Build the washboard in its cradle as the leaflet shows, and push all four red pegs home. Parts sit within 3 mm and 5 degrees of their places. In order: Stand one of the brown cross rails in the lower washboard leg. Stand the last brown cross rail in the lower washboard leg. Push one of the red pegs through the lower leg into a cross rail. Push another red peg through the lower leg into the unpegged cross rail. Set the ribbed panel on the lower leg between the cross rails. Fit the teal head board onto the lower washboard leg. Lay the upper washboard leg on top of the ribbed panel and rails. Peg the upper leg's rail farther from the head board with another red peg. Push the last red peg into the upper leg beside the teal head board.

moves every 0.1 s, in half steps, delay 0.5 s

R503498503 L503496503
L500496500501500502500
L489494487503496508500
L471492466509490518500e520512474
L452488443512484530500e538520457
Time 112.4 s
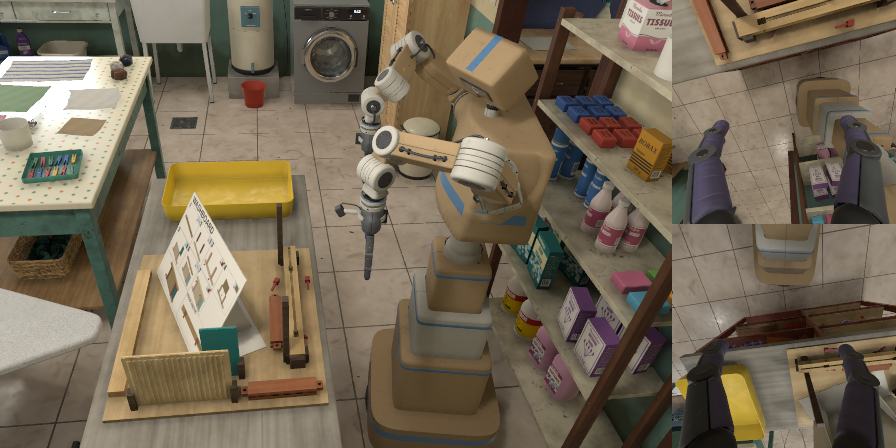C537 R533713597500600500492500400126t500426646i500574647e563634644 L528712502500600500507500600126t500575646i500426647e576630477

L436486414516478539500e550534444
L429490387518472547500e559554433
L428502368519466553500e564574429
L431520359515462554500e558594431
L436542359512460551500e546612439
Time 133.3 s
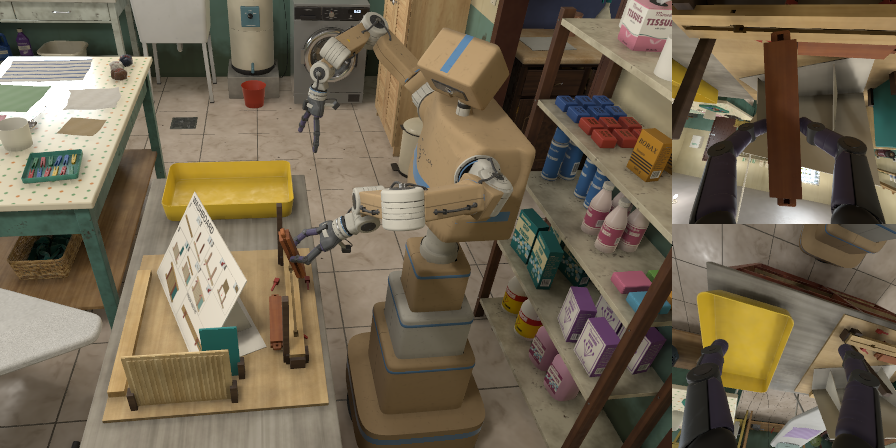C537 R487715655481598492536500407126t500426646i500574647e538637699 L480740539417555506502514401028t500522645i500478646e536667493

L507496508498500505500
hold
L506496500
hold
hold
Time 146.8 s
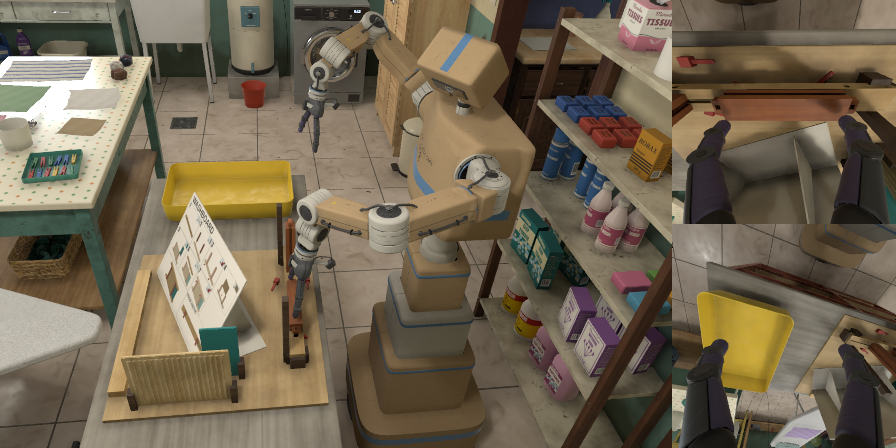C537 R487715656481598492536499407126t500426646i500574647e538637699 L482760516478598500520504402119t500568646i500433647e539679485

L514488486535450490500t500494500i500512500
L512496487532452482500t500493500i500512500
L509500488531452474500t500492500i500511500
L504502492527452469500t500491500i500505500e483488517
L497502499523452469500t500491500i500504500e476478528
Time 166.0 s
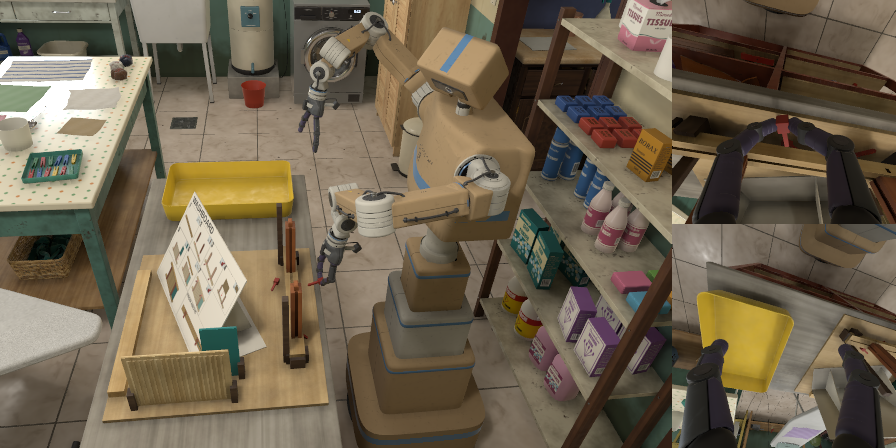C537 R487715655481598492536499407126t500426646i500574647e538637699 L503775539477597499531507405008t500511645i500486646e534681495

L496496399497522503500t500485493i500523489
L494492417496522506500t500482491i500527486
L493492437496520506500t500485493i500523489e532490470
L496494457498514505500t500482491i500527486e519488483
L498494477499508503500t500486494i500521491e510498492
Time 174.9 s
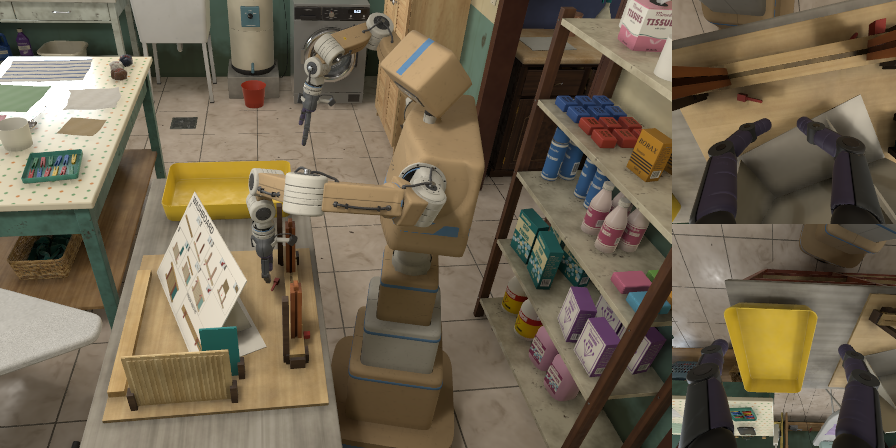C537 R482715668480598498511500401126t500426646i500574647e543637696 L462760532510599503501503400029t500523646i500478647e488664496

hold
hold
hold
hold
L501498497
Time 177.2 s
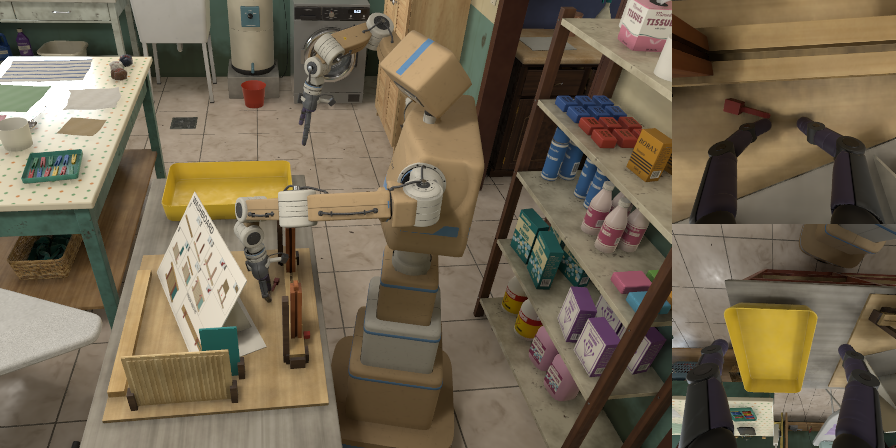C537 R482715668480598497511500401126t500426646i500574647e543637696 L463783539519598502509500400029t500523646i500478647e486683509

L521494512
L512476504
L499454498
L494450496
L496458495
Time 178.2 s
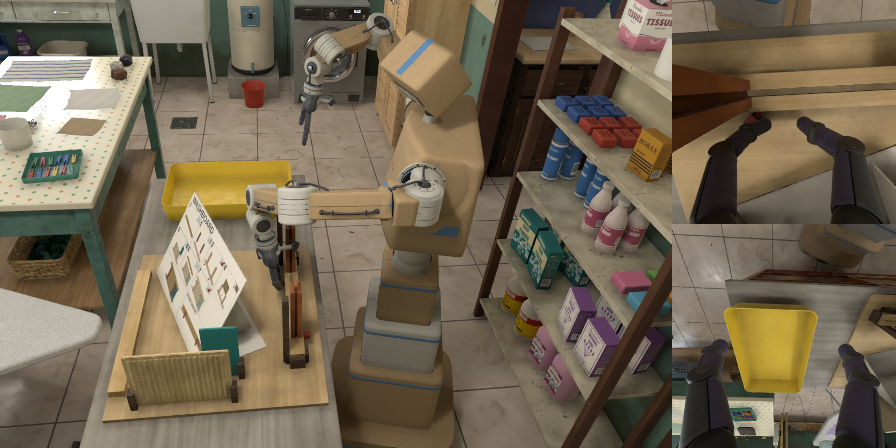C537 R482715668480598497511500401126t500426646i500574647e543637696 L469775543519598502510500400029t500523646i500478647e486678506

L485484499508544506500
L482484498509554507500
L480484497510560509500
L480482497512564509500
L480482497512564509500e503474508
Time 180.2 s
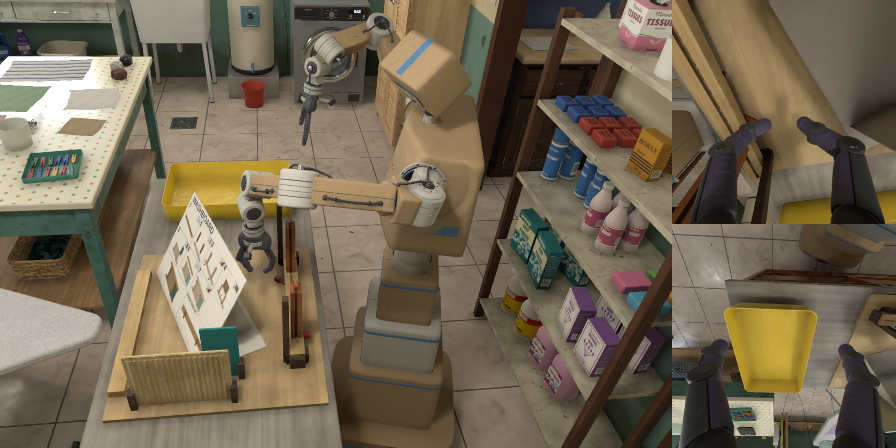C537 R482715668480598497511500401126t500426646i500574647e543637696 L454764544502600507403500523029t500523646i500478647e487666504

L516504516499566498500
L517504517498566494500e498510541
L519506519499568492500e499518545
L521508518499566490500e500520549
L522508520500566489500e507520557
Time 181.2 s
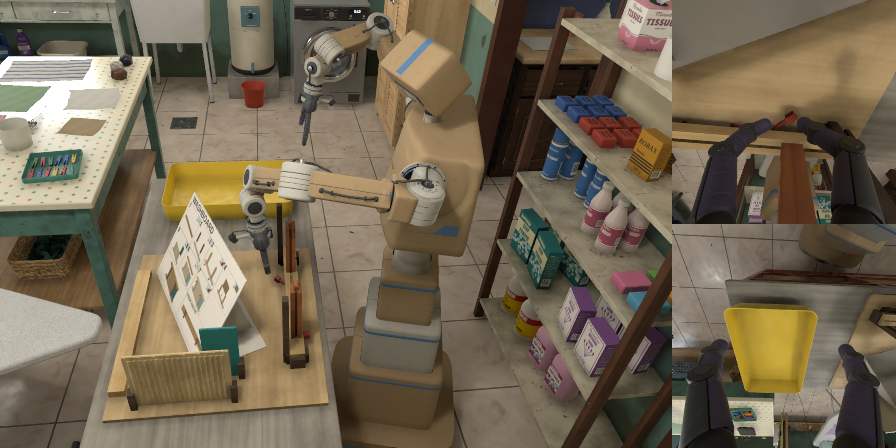C537 R482715668480598497511500401126t500426646i500574647e543637696 L461767552514599500488502599029t500523646i500478647e487670518

L510500503501514497500
L506498498
L502498495500500500500
hold
hold
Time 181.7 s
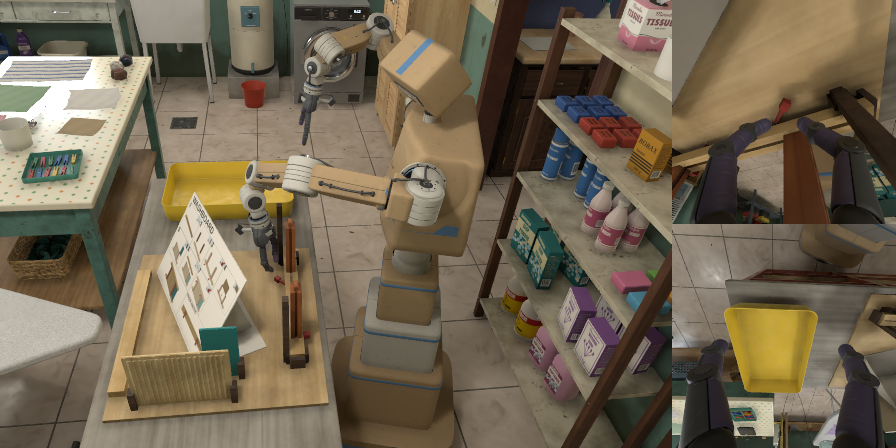C537 R482715668480598497511499401126t500426646i500574647e543637696 L465769556523597493528500596029t500523646i500478647e489674531

hold
hold
hold
L504498494
hold
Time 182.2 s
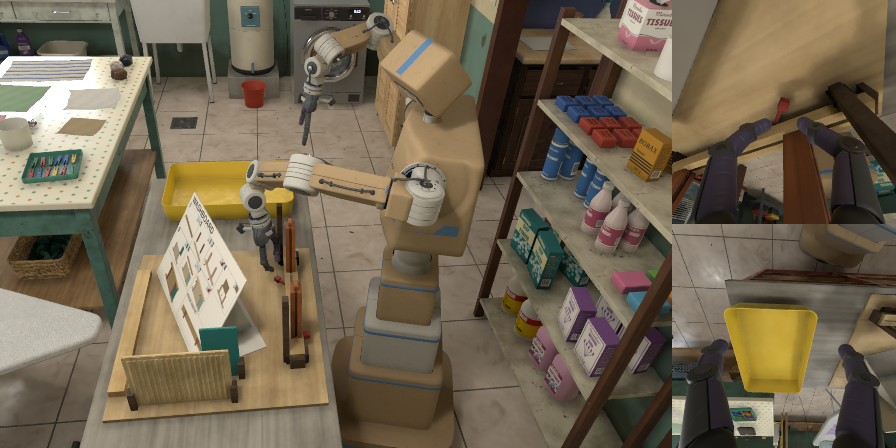C537 R482715668480598497511499401126t500426646i500574647e543637696 L465769556523597493530500595029t500523646i500478647e489674531

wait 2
L507518495
L511540494e501544508
L511546496e507552508
L511542494e505544509
L509536495
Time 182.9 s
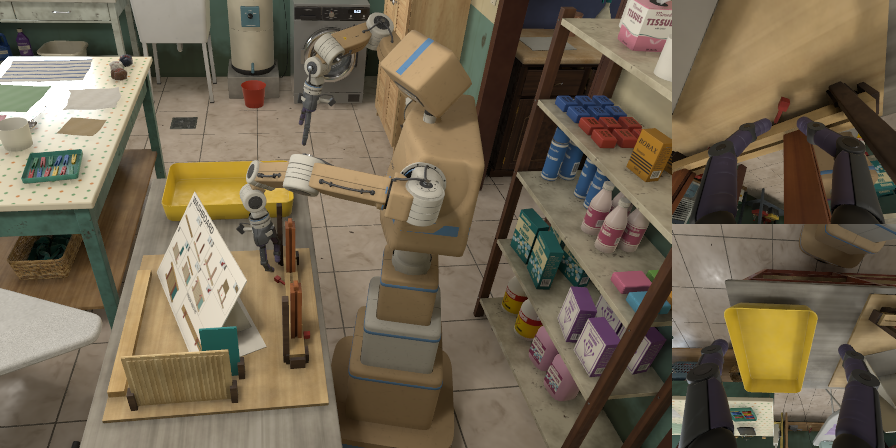C537 R482715668480598497511499401126t500426646i500574647e543637696 L465769556523597493530500595029t500523646i500478647e489674531

L509528495
L507514495
hold
hold
Lt500495500i500505500
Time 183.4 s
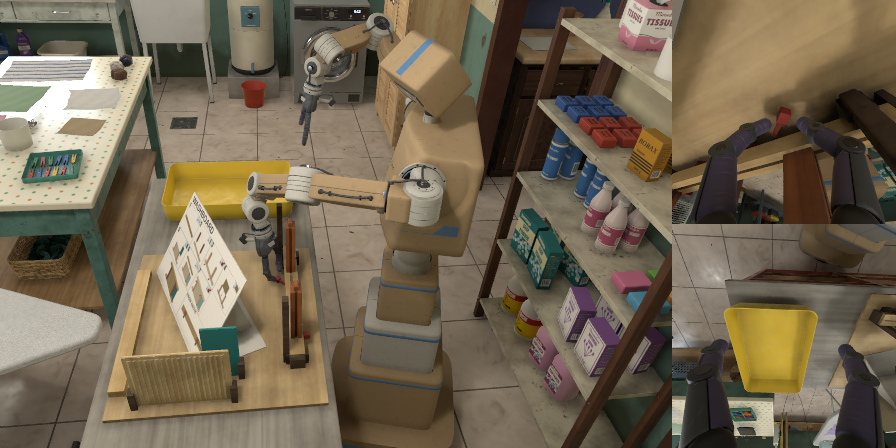C537 R482715668480598497511499401126t500426646i500574647e543637696 L467781556524597493530500595029t500523646i500478647e490684532

hold
Lt500495500i500505500
Lt500495500i500505500
Lt500495500i500505500
Lt500495500i500505500
Lt500495500i500505500
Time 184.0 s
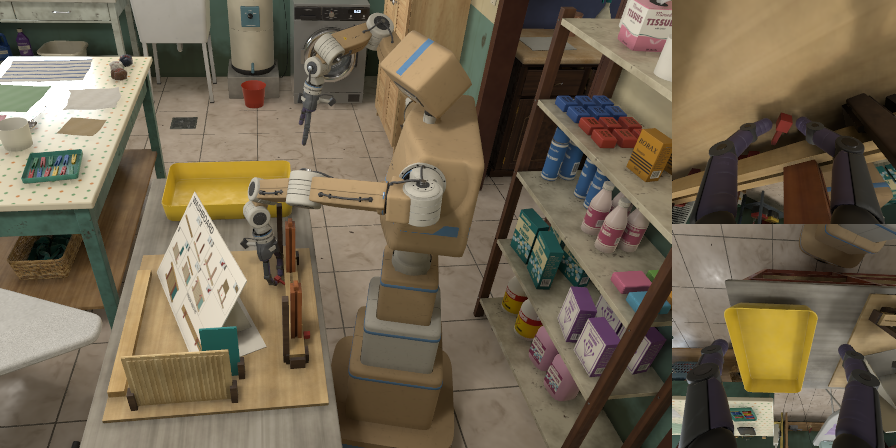C537 R482715668480598497511499401126t500426646i500574647e543637696 L467783555523597493530500595022t500520646i500481647e490685532

Lt500489495i500517493
Lt500478488i500533481
Lt500470480i500544468
Lt500471482i500543469
Lt500471482i500544469
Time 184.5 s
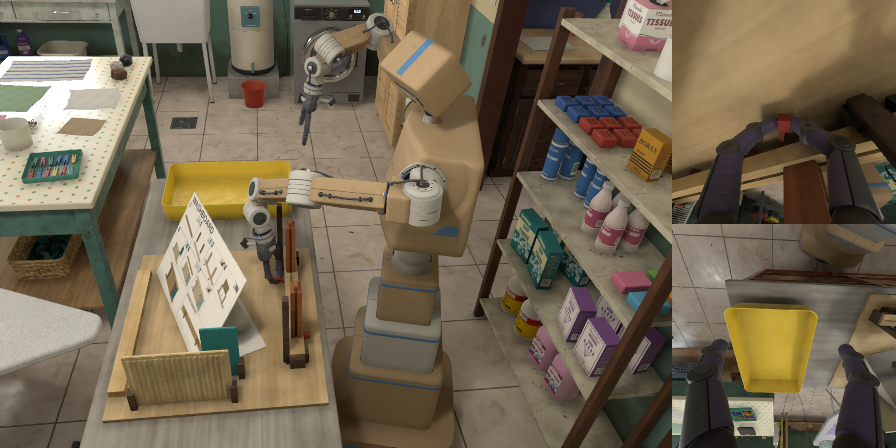C537 R482715668480598497511499401126t500426646i500574647e543637696 L467783555523597493530500595012t500514647i500485647e490685532

hold
hold
L488496502
L472490510
L469470513
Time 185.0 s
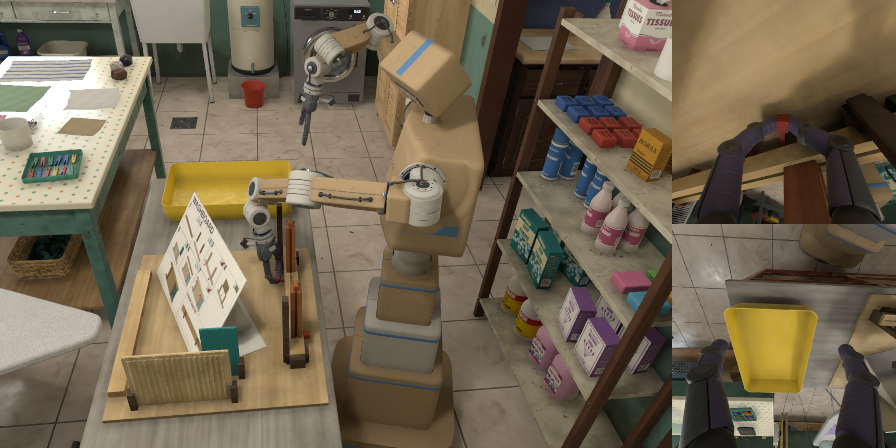C537 R482715668480598497511499401126t500426646i500574647e543637696 L467783555523597493530500595008t500511645i500487646e490685532

L475448507501498504500
L486428477499488509500
L497414450498476513500e456410399
L507402430500464519500e459408347
L516398420502454525500e481410333
L523404426502444525500e505418358
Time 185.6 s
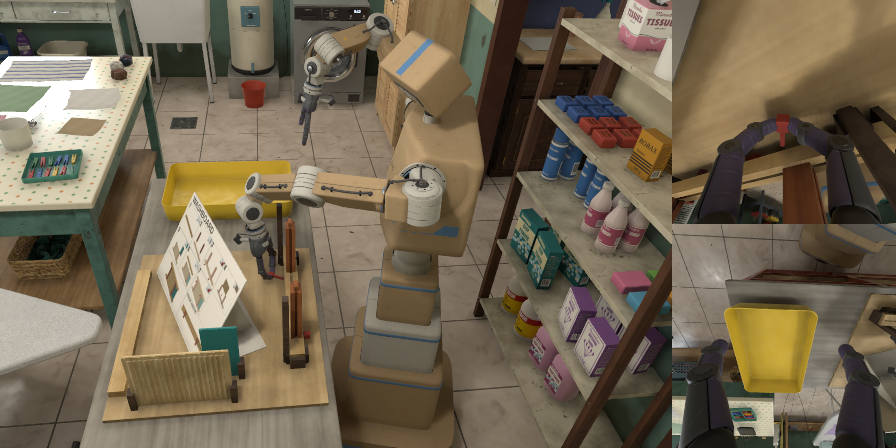C537 R482715668480598497511499401126t500426646i500574647e543637696 L460777558523597493530500596008t500511645i500487646e493686540

L534420439502436518500e520430395
L540434456503432514500e524446424
L543448470501432508500e523458450
L545458482502430506500e517470471
L546468492501430504500t500472484i500544468e514472485
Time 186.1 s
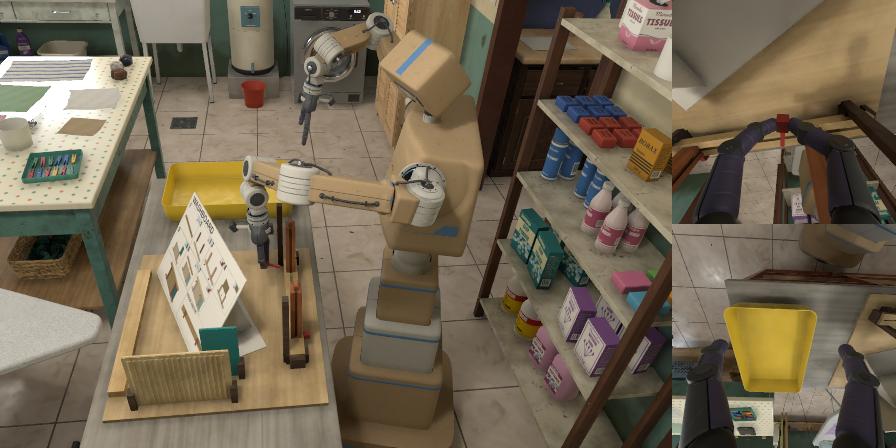C537 R482715668480598497511500401126t500426646i500574647e543637696 L460756544507600498500502600008t500511645i500487646e486667510

L547476501503430501500e511474500
L549482508502430499500e506482506
L550488516501432497500e501490515
L552492520501430497500e500484525
L550496523501428497500e500484530
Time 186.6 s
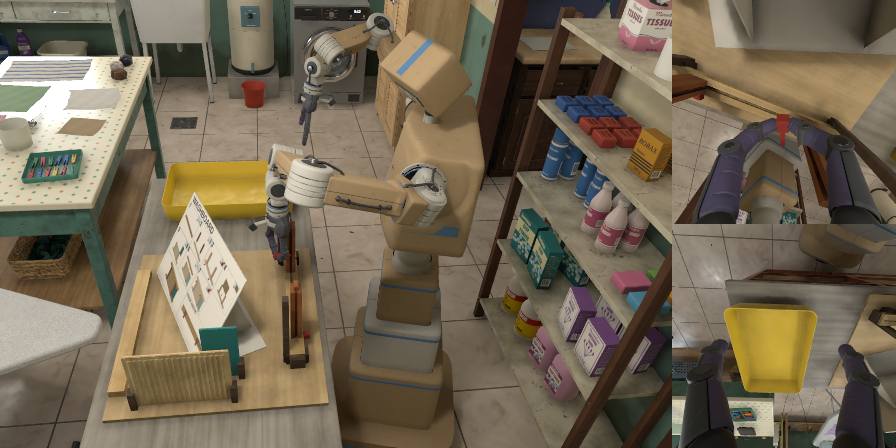C537 R482715668480598497511499401126t500426646i500574647e543637696 L471741535495600500437497577008t500511645i500487646e493651489

L548500523501430497500
L547506524501430497500
L543512525500430500500
L538518525501430502500
L534520524503432503500
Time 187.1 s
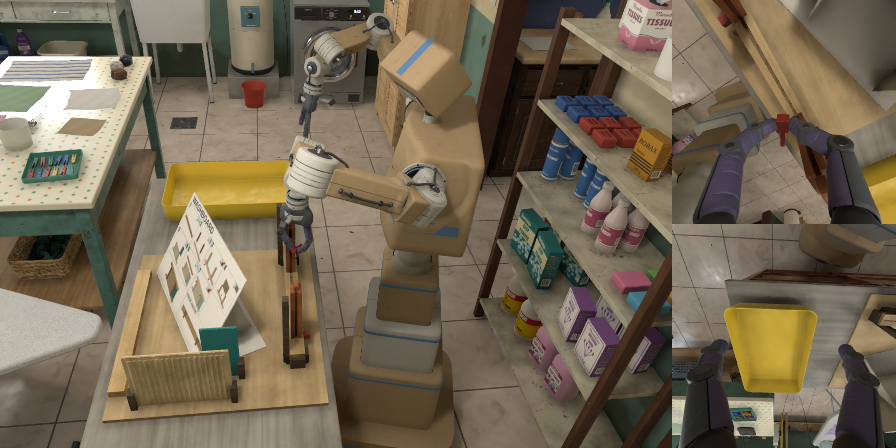C537 R482715668480598497511500401126t500426646i500574647e543637696 L484738540496600498403497523008t500511645i500487646e495646493

L531526523503430503500
L527532522504430505500e488524538
L522538522506432506500e491526539
L520544521507430508500
L515550518508432510500
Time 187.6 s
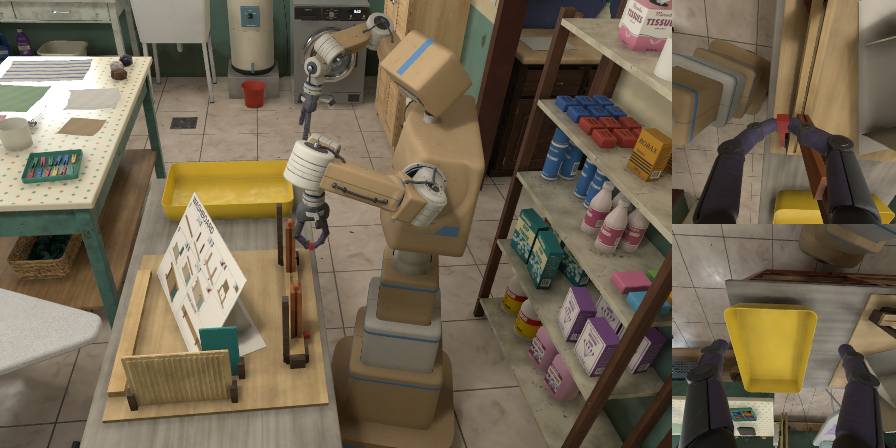C537 R482715668480598497511500401126t500426646i500574647e543637696 L494742547496600497408495461008t500511645i500487646e492649501

L509554518510432511500
L502560516513434512500
L499566515514434514500
L496564514514440514500
L494556513513450512500
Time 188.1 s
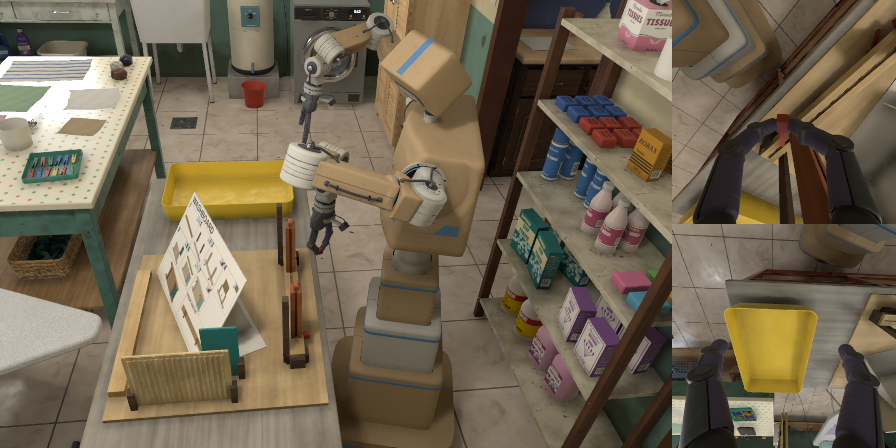C537 R482715668480598497511500401126t500426646i500574647e543637696 L499754553492600498450494413008t500511645i500487646e488657513

L494544508512460511500i500545467
L497532503509472507500e502526512
L500516500504486505500e499512509
Le501506504
hold
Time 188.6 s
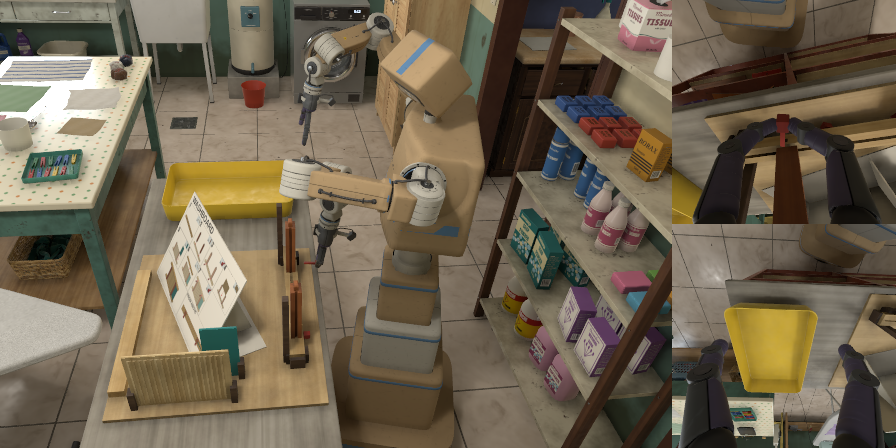C537 R482715668480598497511500401126t500426646i500574647e543637696 L498771558481598500504501400008t500511645i500487646e487673522

hold
L501498497
hold
L497498497502500499500
L488498496504502499500
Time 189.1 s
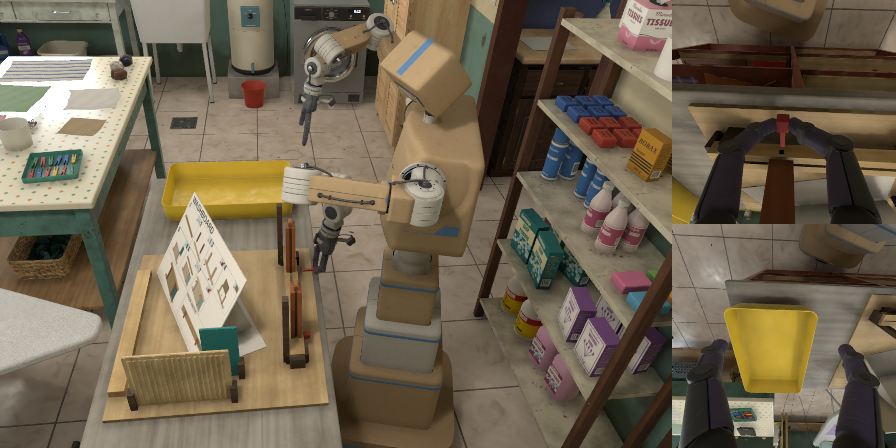C537 R482715668480598497511499401126t500426646i500574647e543637696 L497775559477597501517505402008t500511645i500487646e487677524

L483498495506502500500
L485498495
L488498496
L487496498
L484496497
L482498496
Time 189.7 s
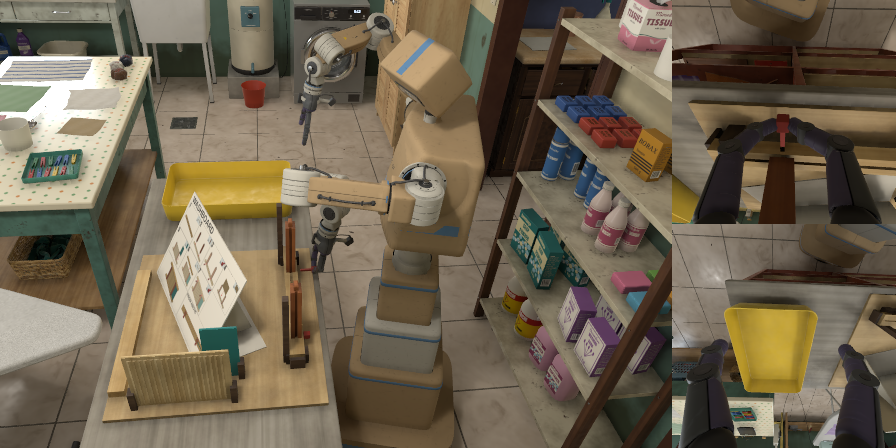C537 R482715668480598497511499401126t500426646i500574647e543637696 L495775559477597504516507402008t500511645i500487646e487677520

L482498496500500500500
L482498496
L480498497
L480498497
L486496496
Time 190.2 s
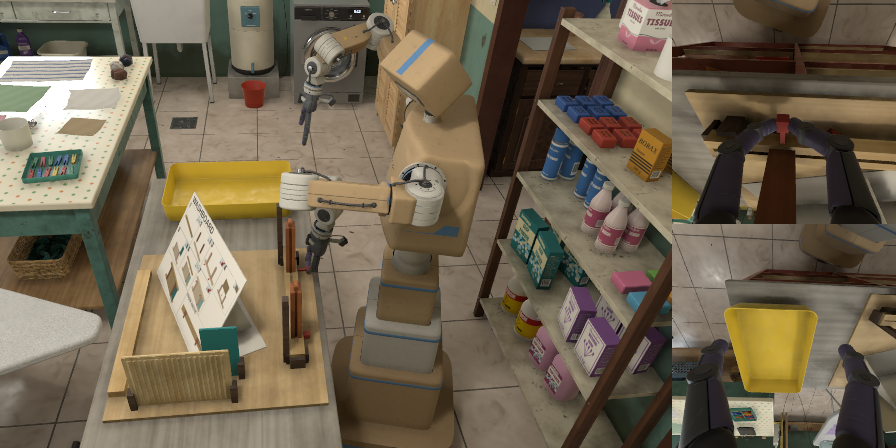C537 R482715668480598497511499401126t500426646i500574647e543637696 L490775558477597504516508402008t500511645i500487646e486677517

L494496496
hold
hold
hold
Lt500479489i500537477
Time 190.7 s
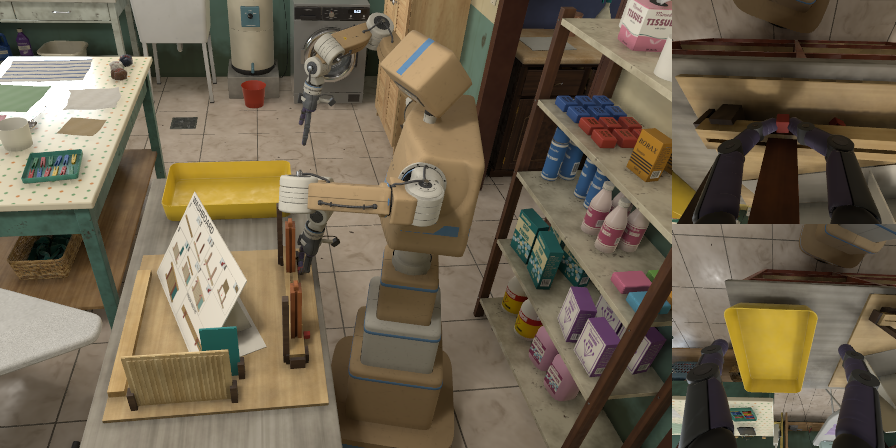C537 R482715668480598497511499401126t500426646i500574647e543637696 L485775558477597504516508402008t500511645i500487646e486676514

Lt500492497i500514494
Lt500501500i500499500
Lt500503500i500497500
Lt500504500i500496500
Lt500507500i500494500
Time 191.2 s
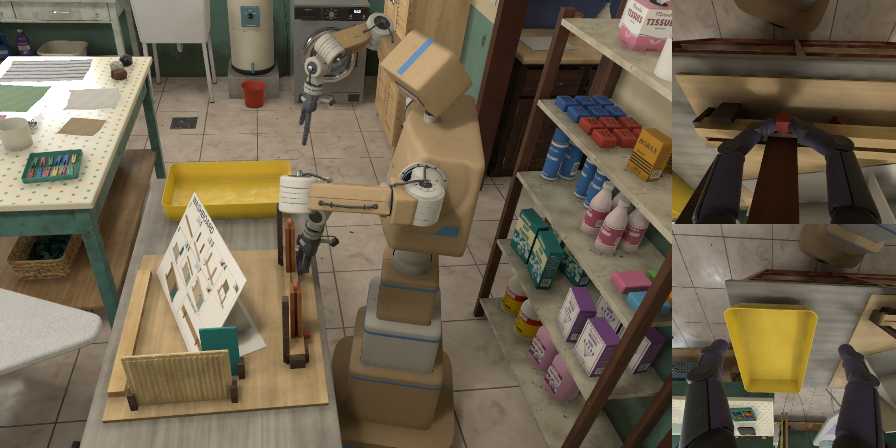C537 R482715668480598497511499401126t500426646i500574647e543637696 L485775558477597504516508402008t500511645i500487646e486676514

Li500494500
L502498499i500494500
L506496500i500495500
L522490501
L539480501t500503500i500496500
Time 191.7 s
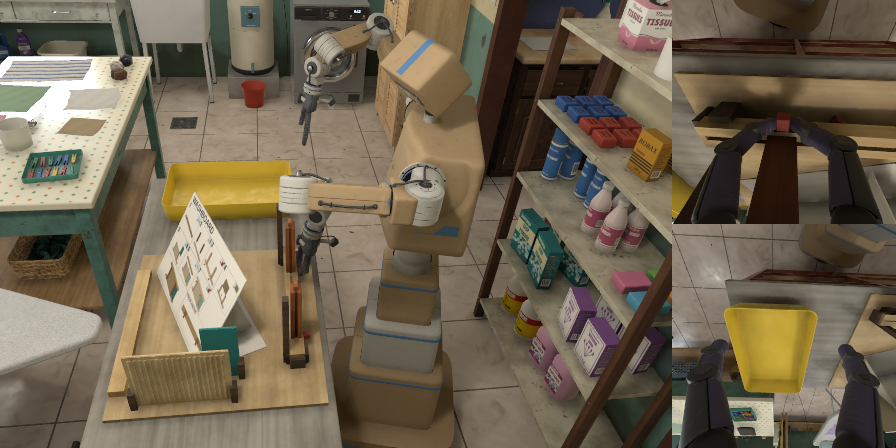C537 R482715668480598497511499401126t500426646i500574647e543637696 L485775557477597504516508402017t500517646i500483646e486676514

L534462501i500499500e503468516
L519448500i500501500
L508450499
L504460499
L501474497
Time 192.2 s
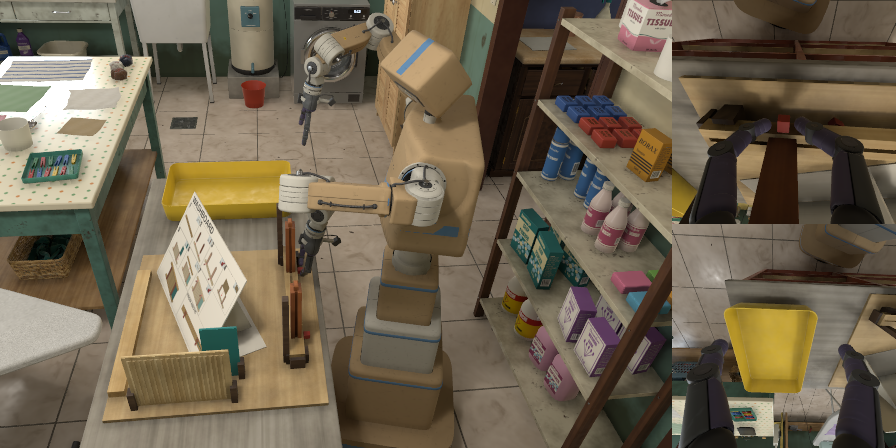C537 R482715668480598497511499401126t500426646i500574647e543637696 L488773558477597504516508402028t500521646i500476646e486675515

hold
hold
hold
hold
hold
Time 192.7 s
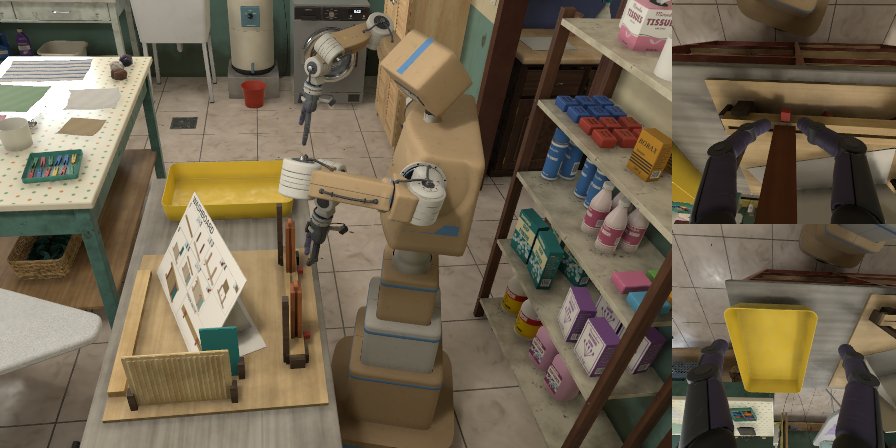C537 R482715668480598497511499401126t500426646i500574647e543637696 L491763558477597504516508402030t500523646i500477646e487666516

L502498499
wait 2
L501498497
hold
B500501500
B498509500
B494522500
B490535501
B488543502
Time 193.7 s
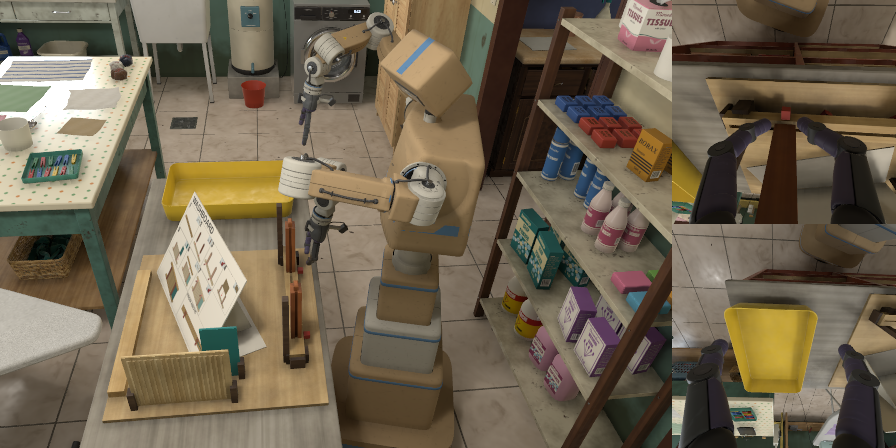C537 R482715668480598497511499401126t500426646i500574647e543637696 L491763558477597504516508402030t500523646i500477646e487666516

B488544502
B490538501
B493525501
hold
hold
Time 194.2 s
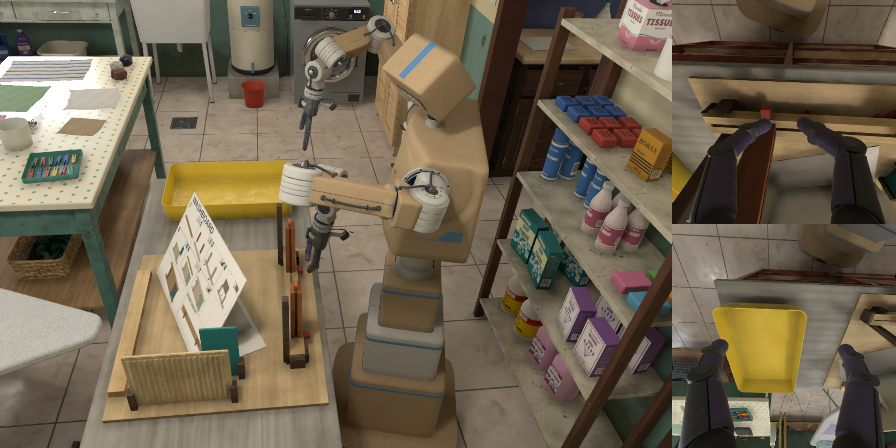C537 R483715654480598497511500401126t500426646i500574647e544636682 L492763544477597504516508402030t500523646i500477646e488666501

hold
hold
hold
L497472491502500499500
L488444489504500499500
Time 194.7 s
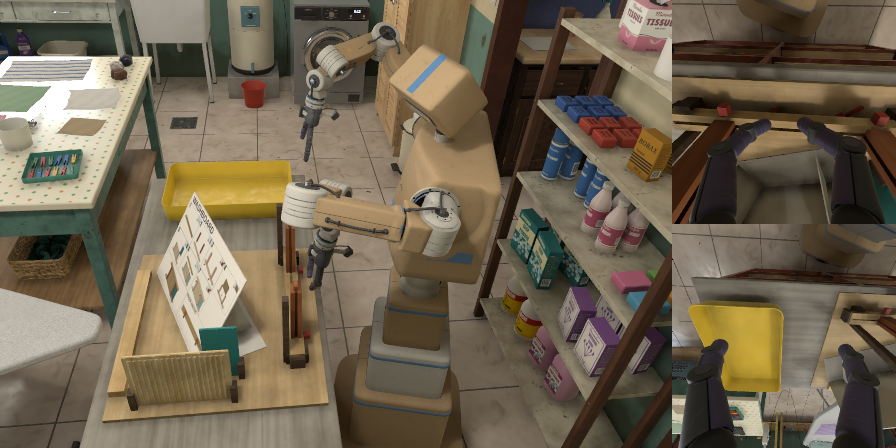C537 R484715642480598497511500401126t500426646i500574647e545637671 L494763533477597504517508402030t500523646i500477646e490666491

L480420486506502498500
R502498499 L474406480506502498500
L466398470506502498500
L459394461504502499500e534434420
L454402453502502499500e544430427
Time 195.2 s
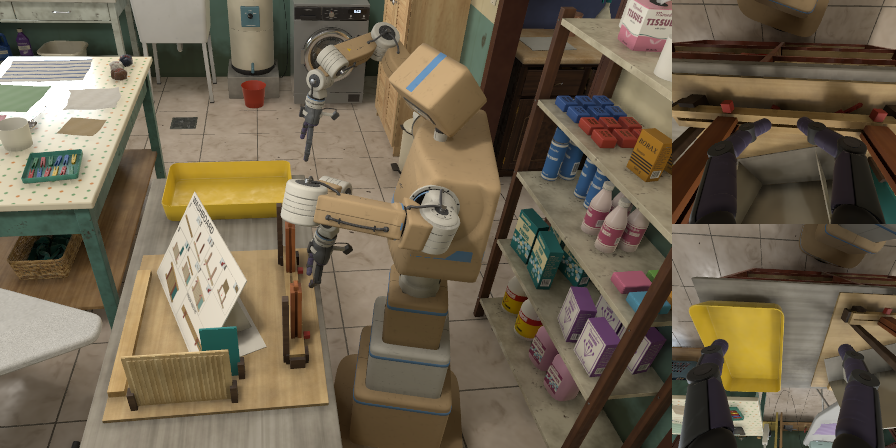C537 R484715642480598497511500401126t500426646i500574647e545637671 L492757532478597505517509402030t500523646i500477646e490662487

L447406446502502499500e546442431
L440416438500502500500e539466435
L433428430498502501500e538472451
L429442425496502501500e534474465
L428452421493502505500e525482474
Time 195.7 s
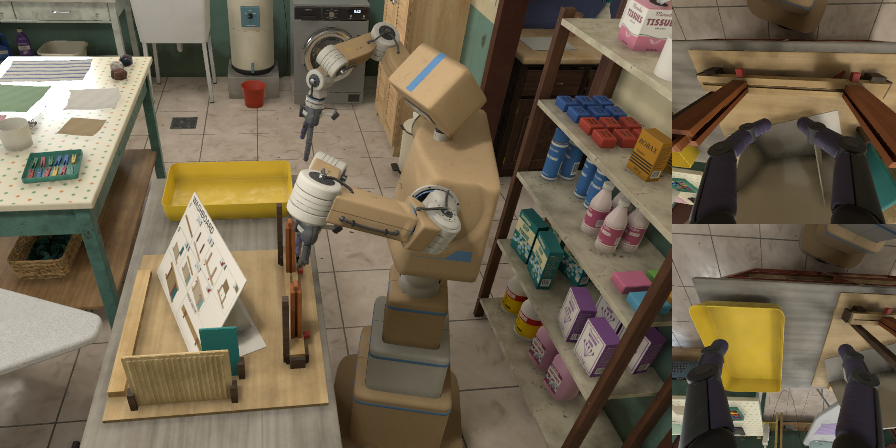C537 R484715642480598497511499401126t500426646i500574647e545637671 L482732524479597510515513402030t500523646i500477646e499645467

L428464417491502505500e513494483
L425474412491502505500e507500489
L424482410492502507500e501502496
L426490411490502508500
L427498407490500508500
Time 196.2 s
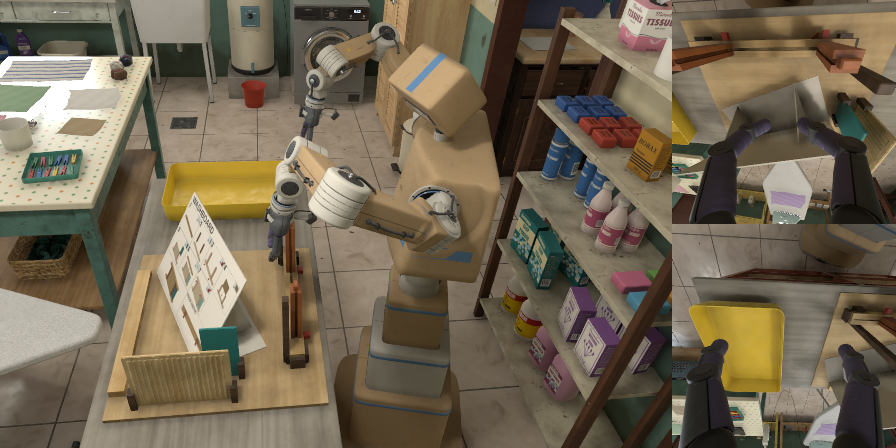C537 R484715642480598497511500401126t500426646i500574647e545637671 L465714505478597509512512402030t500523646i500477646e509637454

L430506408489500506500
L431516406489500506500
L434526409492500507500
L440542409494498506500e468552505
L448552412494498506500e465562504
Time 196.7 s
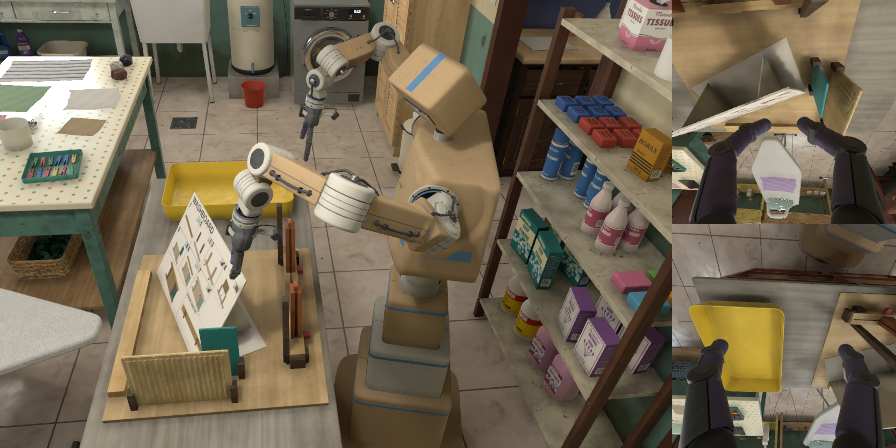C537 R484715642480598497511500401126t500426646i500574647e545637671 L445710481475597503510506401030t500523646i500477646e509638451

L463558424496498506500e471562502
L474558439e475560502
L485548458499498503500e480550505
L492536471499498503500
L497520486499498503500
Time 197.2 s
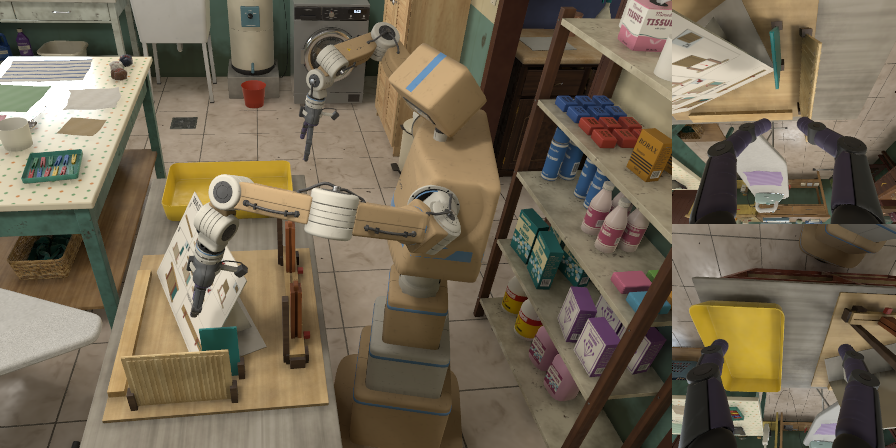C537 R484715642480598497511500401126t500426646i500574647e545637671 L428719456471596498510501401030t500523646i500477646e503648452

hold
hold
hold
hold
hold
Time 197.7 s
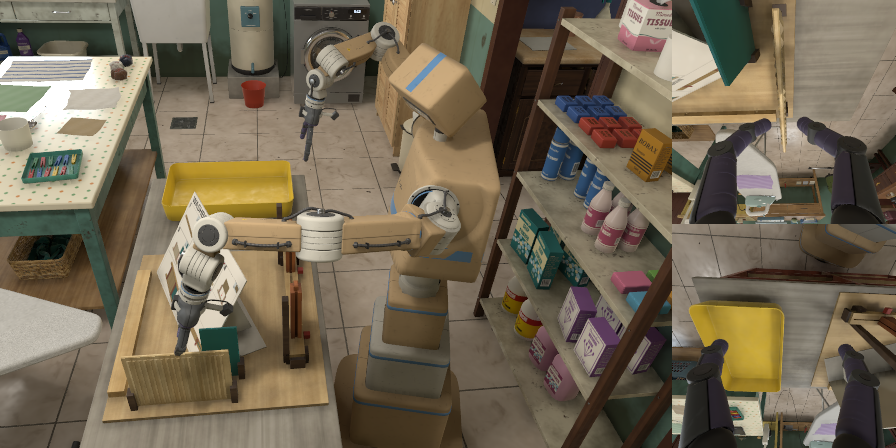C537 R484715642480598497511500401126t500426646i500574647e545637671 L423730445470595497512501401030t500523646i500477646e499658452

L505496502
L508496504
hold
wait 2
L501520504
L498542505
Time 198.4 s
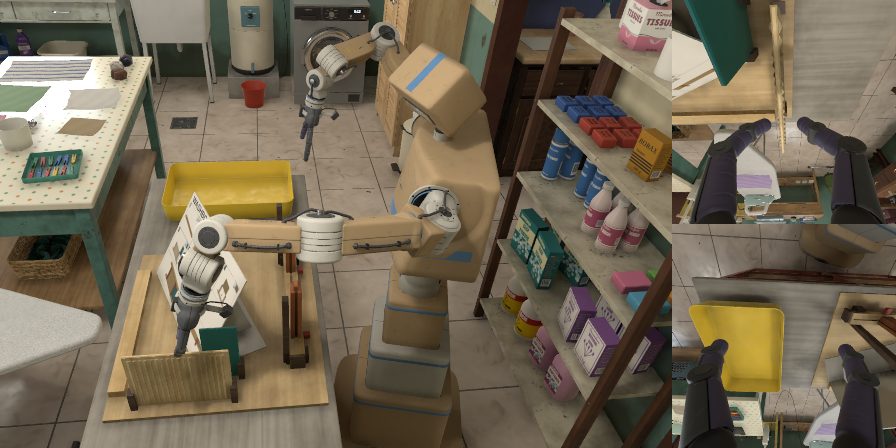C537 R484715642480598497511500401126t500426646i500574647e545637671 L423730445469595497512501401030t500523646i500477646e500658451

L493554505
L493554505
L495554504
L497548503499502503500
L499538503
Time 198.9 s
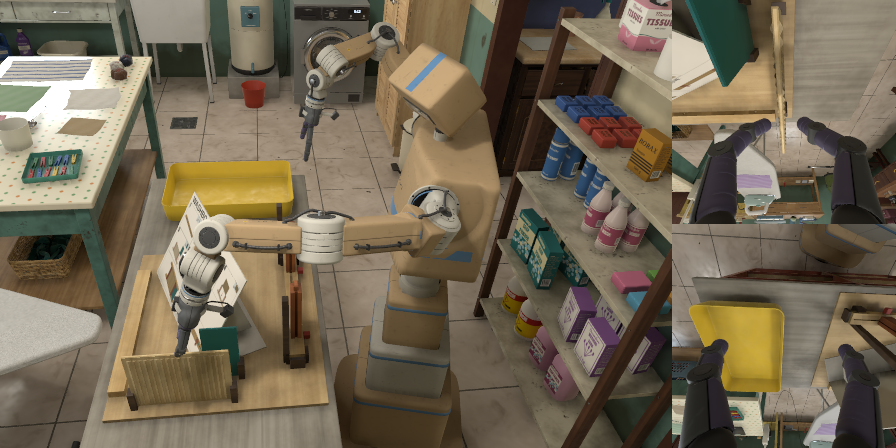C537 R484715642480598497511500401126t500426646i500574647e545637671 L423734445469595497512500401030t500523646i500477646e499661451

L498528501
L500514500
hold
hold
L507496502t500496500i500504500
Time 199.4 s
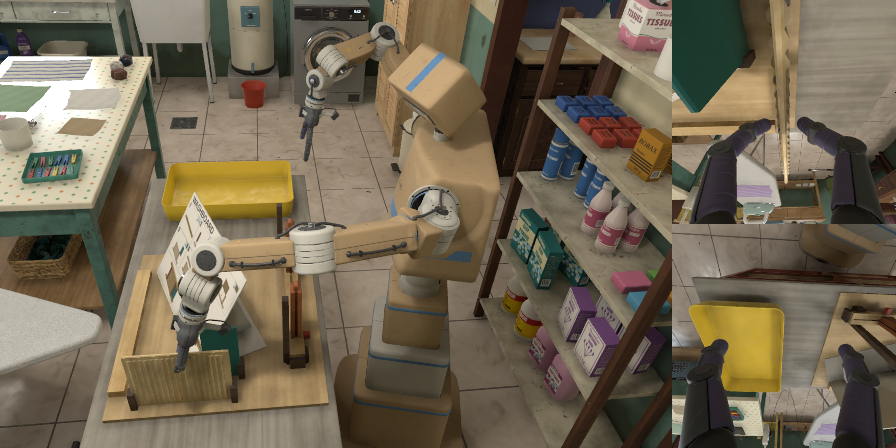C537 R484715642480598497511500401126t500426646i500574647e545637671 L420748446469595497511500401030t500523646i500477646e496669454

hold
Lt500496500i500505500
Lt500496500i500505500
Lt500496500i500504500
Lt500496500i500505500
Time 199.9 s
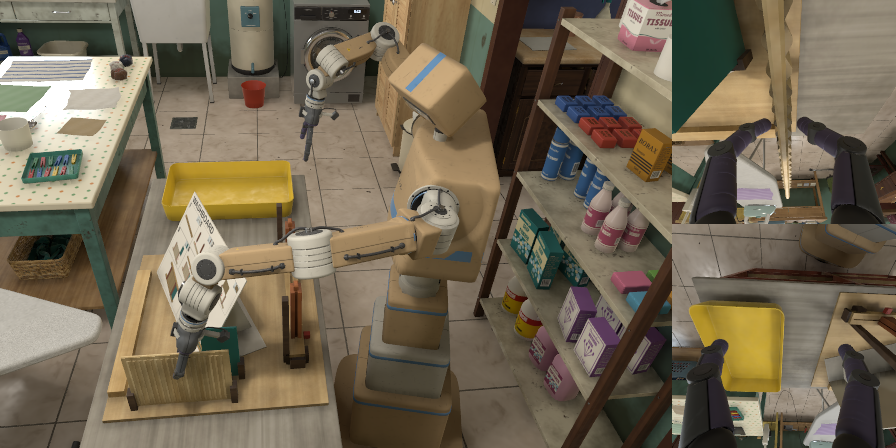C537 R484715642480598497511500401126t500426646i500574647e545637671 L420751446469595497511500401029t500523646i500477646e496671454

Lt500496500i500505500
Lt500496500i500505500
Lt500496500i500505500
Lt500496498i500507497
Lt500484492i500525487
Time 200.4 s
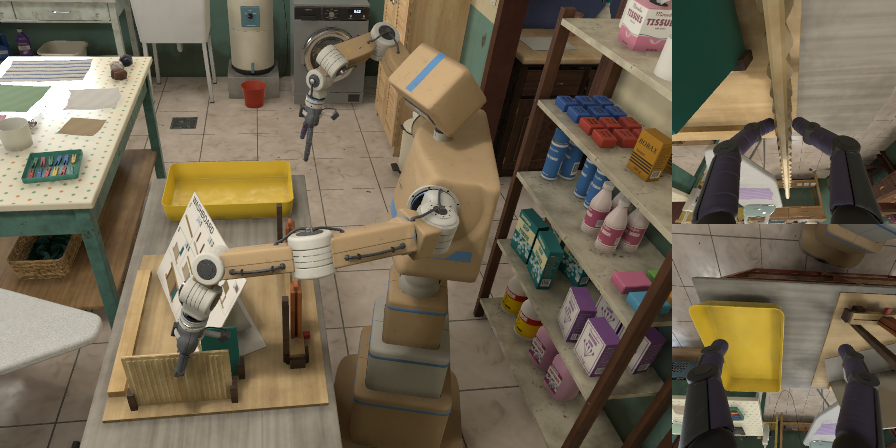C537 R484715642480598497511500401126t500426646i500574647e545637671 L420751446469595497511500401015t500516646i500484646e496671454

Lt500474485i500538474
Lt500471482i500541469
Lt500471482i500541470
hold
hold
Lt500472483
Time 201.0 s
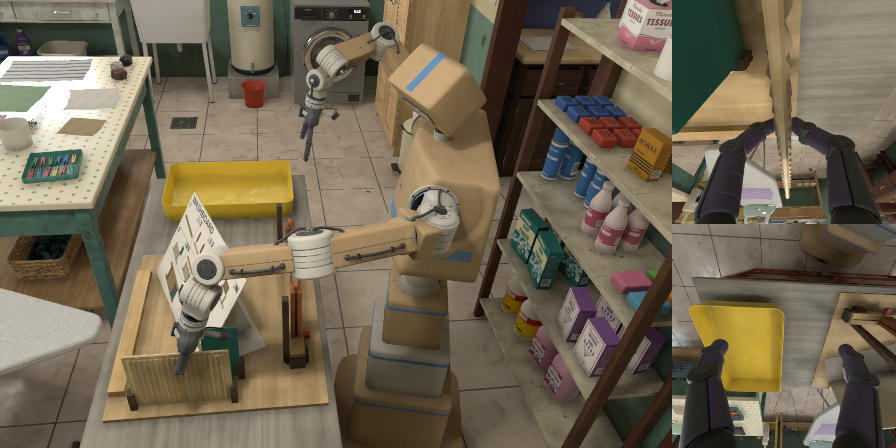C537 R484715642480598497511500401126t500426646i500574647e545637671 L420751446469595497511500401005t500512645i500490646e496671454

hold
L506494500
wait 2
L505494502
hold
L505490502
L505472502
L505450502
L507428502500502500500
L512410504500504500500
